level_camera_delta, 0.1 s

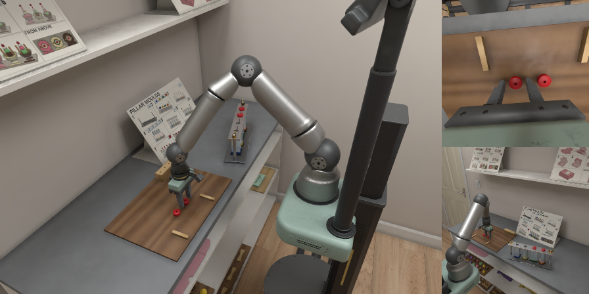R -180 817 835, 1 100 0, -44 0 -90, 45. Camera 1671, -3 57 82, 100 5 0

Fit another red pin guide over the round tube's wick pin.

R500504500500500500500
